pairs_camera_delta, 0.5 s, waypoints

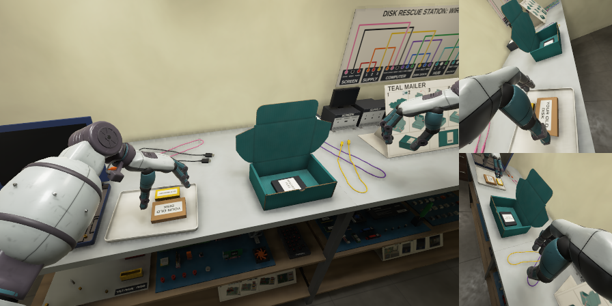R 527 -36 682, 2 81 59, -80 -34 50, 44, tips 21 26 153, 30 90 154, 6 90 154. L -195 121 683, 2 81 58, -77 39 -51, 119, tips 21 12 152, 30 -129 154, 6 -129 154. Base. Camera 586, -2 -81 -58

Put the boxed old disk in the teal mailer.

R: position x=+0 y=+0 z=+0 grip=-1 thumb thumb_x=+0 thumb_y=+0 thumb_z=+0 index index_x=+0 index_y=+0 index_z=+0 middle middle_x=+0 middle_y=+0 middle_z=+0 | L: position x=+2 y=+36 z=+26 rotation rx=+0.3 ry=+22.2 rz=+16.1 grip=-1 thumb thumb_x=+0 thumb_y=+0 thumb_z=+0 index index_x=+0 index_y=+0 index_z=+0 middle middle_x=+0 middle_y=+0 middle_z=+1 | base forward=+0 left=+0 turn_left=+0.0
